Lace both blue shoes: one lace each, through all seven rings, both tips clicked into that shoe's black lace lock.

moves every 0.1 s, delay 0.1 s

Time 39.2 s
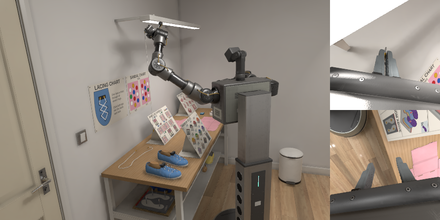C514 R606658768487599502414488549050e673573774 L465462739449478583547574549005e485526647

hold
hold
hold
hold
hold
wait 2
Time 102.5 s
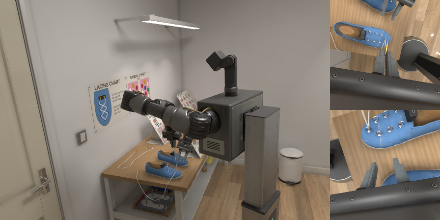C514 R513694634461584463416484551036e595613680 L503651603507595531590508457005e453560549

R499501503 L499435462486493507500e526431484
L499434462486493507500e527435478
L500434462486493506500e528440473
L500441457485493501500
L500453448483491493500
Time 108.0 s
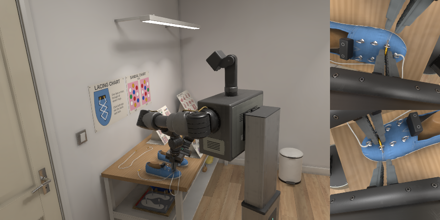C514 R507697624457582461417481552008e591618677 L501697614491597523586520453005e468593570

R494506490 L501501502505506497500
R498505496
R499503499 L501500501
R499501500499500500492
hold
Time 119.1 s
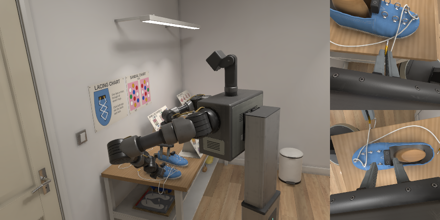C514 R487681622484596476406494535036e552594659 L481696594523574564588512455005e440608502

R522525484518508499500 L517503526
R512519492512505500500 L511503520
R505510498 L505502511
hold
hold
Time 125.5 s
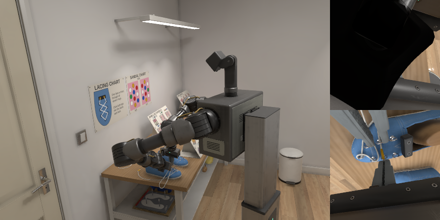C514 R498691621496597523412485546002e539593643 L491689609525562574589514458012e443615512

R502499506476496512500 L508498518486500506500
R501499505479497511500 L507501516488500506500
R500499502488498506500 L505507512
L502510505
hold
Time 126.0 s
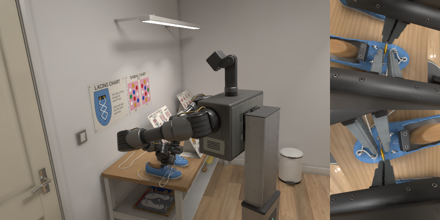C514 R499690624480598492412486546002e556595663 L495690617518578560588514455012e445607531

hold
hold
L502500502
hold
L500500500
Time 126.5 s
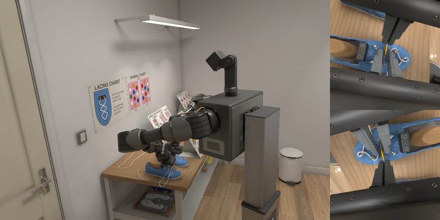C514 R499690623480598492412486545002e556595663 L495691617518578560588514455012e445609531

hold
L499500499500500500487
hold
R501500501
hold
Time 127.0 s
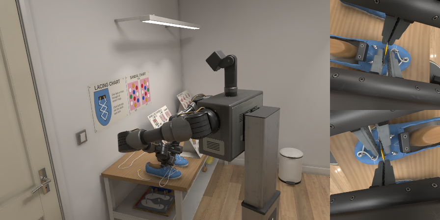C514 R499690623480598492412486545002e556595663 L495691617518578560588514455010e445609532

hold
hold
hold
hold
R500500501500500500515
hold
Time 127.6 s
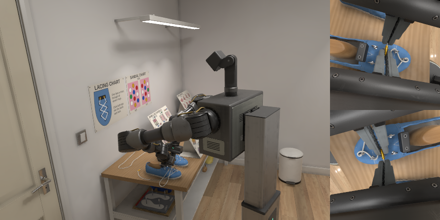C514 R499690623480598492412486545002e556595663 L495691617518578560588514455005e445609532

hold
hold
R501499501500500501500 L500499500499499501500
R503497506499499502500 L499498500494494504500
R505495513497498504500 L498497499488489508500
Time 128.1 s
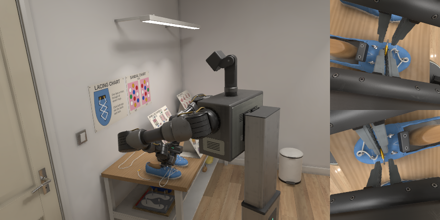C514 R499690624480598492412486545017e556595663 L495691617518578560588514455005e445608532

R505495517495497506500 L497495500484485511500
R504497519493496509519 L497495500482484512500
R501501517491494512500 L497495499482483513500
R497503516489492514500 L496496497482483513500
R496504514488492515500e537516519 L495497497482483513500
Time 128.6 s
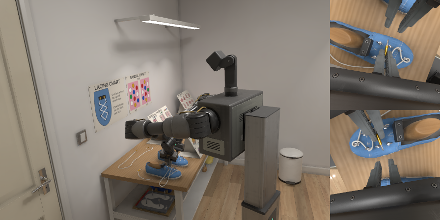C514 R500689631470594482412479542017e569597673 L493690616493591541594520471005e454599553

R495504512489493514500e532515514 L495498497482483512500e547481554
R496504511490493513500 L497499497483484511500e549481549
R497503509492494511500 L498499497486487510500e544484539
R498501506495496507500 L499499497491492506500
L499500498
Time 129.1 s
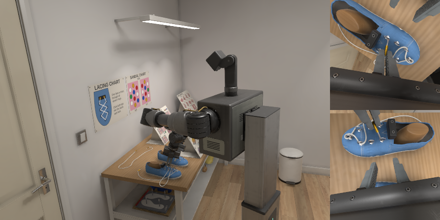C514 R498691637454580463413466535036e583604679 L492689615469594510594532489005e475591575

hold
hold
hold
hold
L501499501500500501500
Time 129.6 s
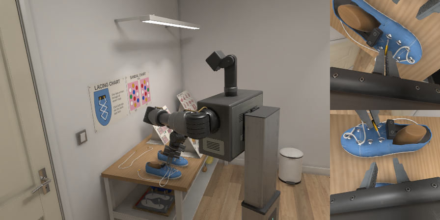C514 R498691637452578460413465535036e584605679 L491689614466594506594534490005e477590578

hold
hold
hold
R500500500500500500473 L496503500500507500500
R500500499 L493506500500514500500
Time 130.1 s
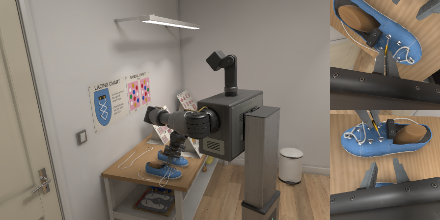C514 R498691637452578460413465535036e584605679 L491689615466594506593535490005e478590578

R499501497 L493507502501515500500
R496502495 L495507506503511499500
R494503492 L497507509505509499500
R493504489 L498507510507510498500
R491505483 L500507511510511497500
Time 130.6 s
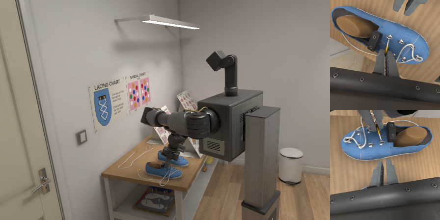C514 R497691635452579461413465535008e583606678 L489691616468594515590535474005e473591574

R489506481499501501500 L500508511512511496500
R487508483 L498509510510509496500
R488511489 L497510510508506496500
R492510495
R496506499 L499503504502501499500
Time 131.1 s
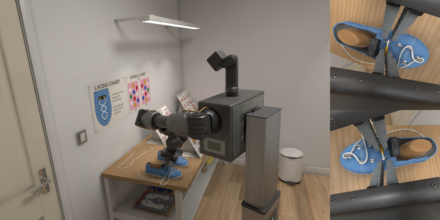C514 R493693627451578460414464536008e578610674 L489692618475591532587536466005e465592567

R499501498
R500500498500500500492
L500501500
hold
hold
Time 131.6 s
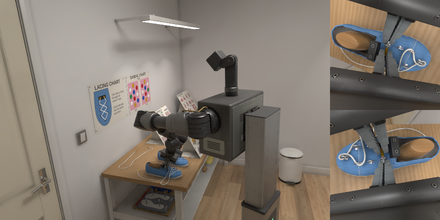C514 R491696627451578460414464536000e577611673 L489694620477591535587536465005e464593566

hold
hold
R500501500500500500510
R501501500 L500501500
hold
R499500500 L500501500499500500500
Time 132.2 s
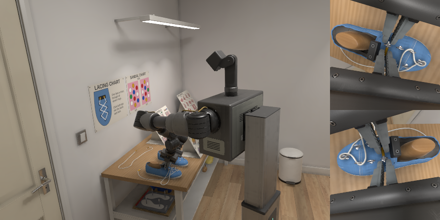C514 R492696627451578460414464536010e577611674 L489694620477591535587536465005e464593566

R502496502 L500499497494496501500
R506492505500499500526 L501497494490492503500
R508491510 L501495492488489504500
R510493515 L502493492489488504500
R509495516 L502494491491489503500
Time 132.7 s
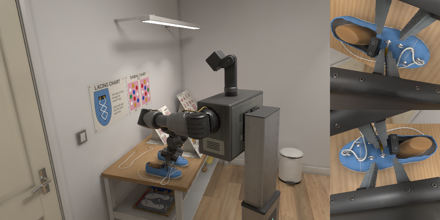C514 R494693629452578460413464535036e579610675 L489692618471593521589535470005e469592571

R509496516 L501494490494489502500
R508496514 L503494492497486501500e511495509
R508496514 L506494495499484500500e514493511
R506497510 L506496498499488500500e510493508
hold
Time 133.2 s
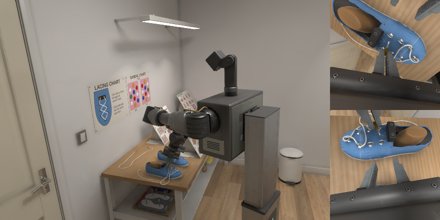C514 R497691636452578460413464535036e585607679 L490690614466594508593535486005e477590577

R500500501 L500499500500499500500
hold
hold
hold
hold
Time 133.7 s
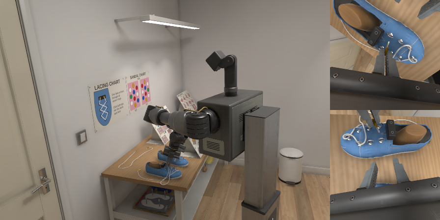C514 R498691637452578460413464535036e585607679 L491689614466594506593535491005e478589578

L502500501
hold
hold
hold
R503491497494502494480 L501492501501505496500
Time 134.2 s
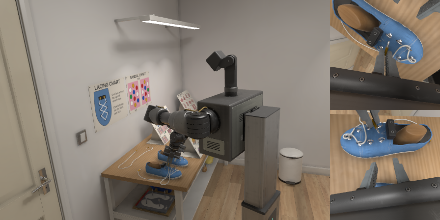C514 R498691637452578460413464535036e585607679 L491689614466594506593535491005e478589578

R506483494488503489500e494487501 L503485503502511491500
R503478488485503487500 L502487505503519485500
R501481481485502488500 L501496506503524480500
R497485481488502490500 L499501506503522481500
R497491484492501493500 L500501506503518485500
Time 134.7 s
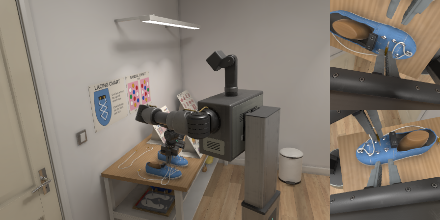C514 R499683632462575446411487544016e582603679 L492686616489598515593516467005e467585570

R494499484 L501501504502510492500
R493506482
R493509484
R494508490500500500500
R497505495
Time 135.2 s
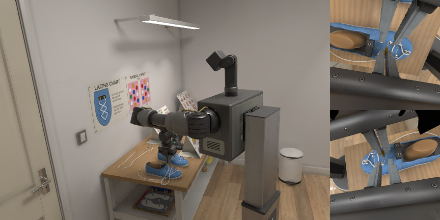C514 R496684625465574443411493545016e577605676 L492686618500598517589507456005e460586563

R499503498500500500484
hold
hold
hold
hold
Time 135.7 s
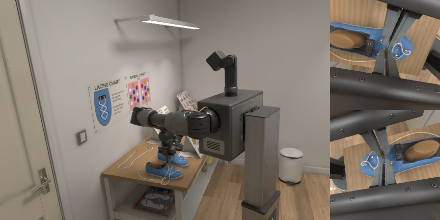C514 R496685624465574443411493545002e576606675 L492686618500598517590507456005e460586563

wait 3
L500500499
hold
hold
L500500499500500499510
L500500500500500499509
L500500500500500500500
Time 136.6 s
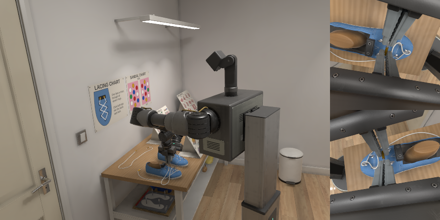C514 R496686623465574443411493545002e576606675 L492686617501598517590507456008e460586563

hold
L500500500505501498500
L500500500513501493500
L500502500525502487500
L501502500537503481500
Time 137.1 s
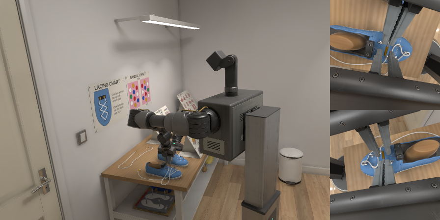C514 R496685624465574443411493545002e576606675 L493686618504597524589507456014e457588558

L500500499540503481500e465555406
L498498498535502484500
L499497501524501490500
L500499502513501495500
L501499503505500498486
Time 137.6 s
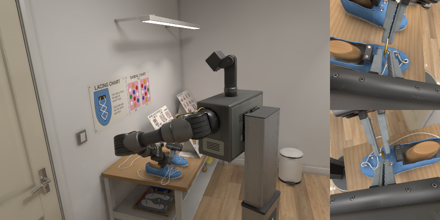C514 R495685623465574443411493545002e576606675 L492686618529566569589507456014e443609523

hold
hold
hold
hold
hold
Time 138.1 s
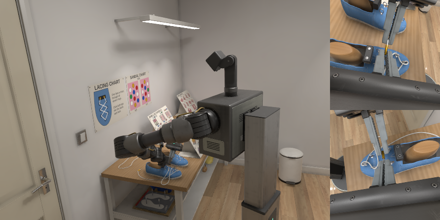C514 R495685623465574443411493545002e576606675 L492686618530564571589507456005e443611521

hold
hold
hold
R500499500500500500515
hold
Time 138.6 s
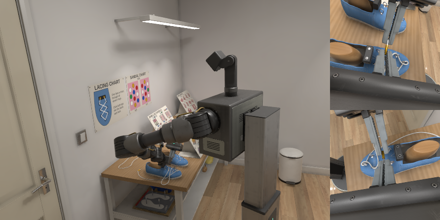C514 R496686624465574443411493545002e576606675 L492686618530564571589507456005e443611521

hold
hold
R501500501 L500500500499500501500
R503499506 L500501499493496504500
R505498511501500501500 L500501499487491508500
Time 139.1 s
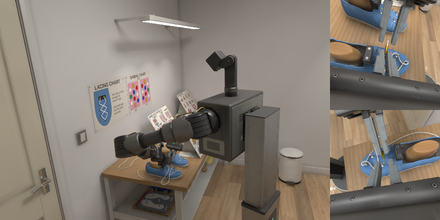C514 R496685624465574443411493545017e576606675 L492686618530564571589507456005e443611521

R507498516503500502500 L500501499482487511500
R507501518505499504519 L500501499480486513500
R504505519508498507500 L499501499480486514500
R502510519511497510500 L498501498480486514500
R500511516512497510500e509499504 L498501497479486513500
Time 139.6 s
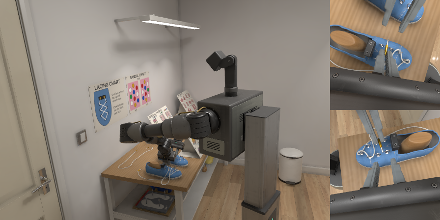C514 R498686632461576448411483542034e581605678 L492687617502586552595514472005e447601540

R500510513511498509500e506500503 L498501496479485513500
R500508510509498507500 L499502496479485514500
R500507508508498506500 L499504496480485514500e551491556
R500504505 L500504496482487512500e550490548
L500503496485489510500e543489537
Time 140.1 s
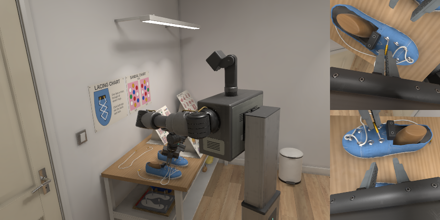C514 R498691638453578459413465534036e584605679 L492689616474595518595529488005e466592568

L500501497491494506500e529493523
L499500498496497503500
hold
L499500500
hold
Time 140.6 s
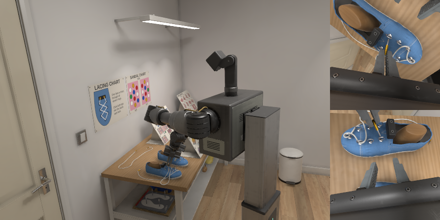C514 R498691638453578460413465534036e585605679 L491689615466594506593535492005e478589578

hold
R500500500500500500473 L498502499501507501500
L495505498502513502500
R499500499 L495505499502511502500
R499500498 L497504501501505501500
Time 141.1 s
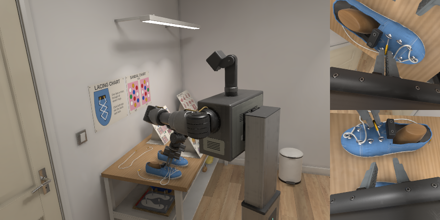C514 R498691638453578460413465534036e584605679 L490690614465593511591537483005e477589578

R499500497500500501500 L499502505500503501500
R498501496 L499503507499505501500
R496503492499500501500 L499503508501507501500
R493504488499499501500 L498504508504508499500
R490505482499499502500 L498505507508510498500
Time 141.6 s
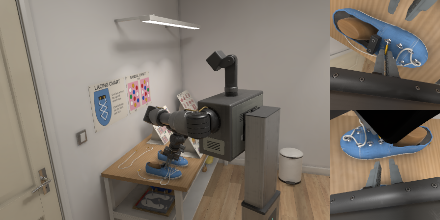C514 R497691636452578459413464534019e584606679 L490692617464592514589538476005e477590578

R488505480499499503500 L498505506511511497500
R489507482499499502500 L500504505510509497500
R491508487 L500501503507506497500
R494507492
R497505496500500501500
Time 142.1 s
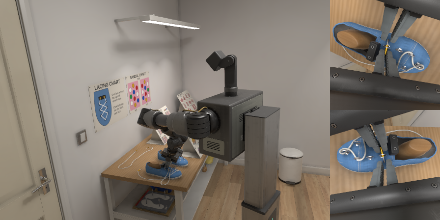C514 R492695628451576457414462533008e579611675 L489693620472591531587538468005e469591571

R499503499 L500500501501500500500
R500501500500500500492
hold
hold
hold
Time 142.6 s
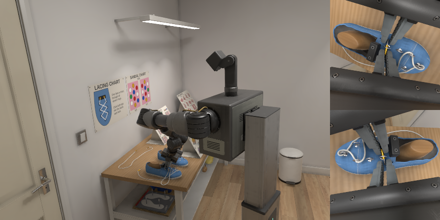C514 R491696627450575457414462533003e578612674 L489693620472590533587538468005e468591570

hold
hold
L500500500500500500510
L500500500500500500505
hold
hold
